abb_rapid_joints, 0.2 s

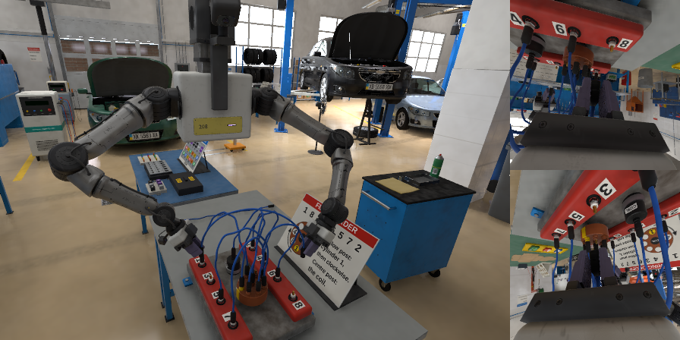R joints 57 53 -108 113 28 -23 31, 392 -167 230, 31 55 -78, -87 49 0, 17. L joints 60 43 -96 79 116 -37 -71, 533 191 237, 8 -64 -77, 99 12 0, 16. Torso joints 680. Base. Camera 1182 -299 849, -85 37 -37, 38 92 4
T_ROB_R: MoveAbsJ [56.8,53.3,-108.1,112.7,27.9,-23.2,30.5], vmax, fine, tool0;
T_ROB_R: g_MoveTo 16.6;
T_ROB_L: MoveAbsJ [60.2,43.1,-96.3,79.4,115.5,-36.9,-70.8], vmax, fine, tool0;
T_ROB_L: g_MoveTo 16.5;
Set_torso [679.7];
Set_base [0.0,0.0,0.0];

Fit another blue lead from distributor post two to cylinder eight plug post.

T_ROB_R: MoveAbsJ [56.2,44.6,-106.3,105.7,28.2,-24.5,33.1], vmax, fine, tool0;
T_ROB_R: g_MoveTo 0.0;
T_ROB_L: MoveAbsJ [57.7,37.0,-93.8,69.8,117.7,-38.5,-75.3], vmax, fine, tool0;
T_ROB_L: g_MoveTo 0.3;
Set_base [0.0,-0.1,0.0];
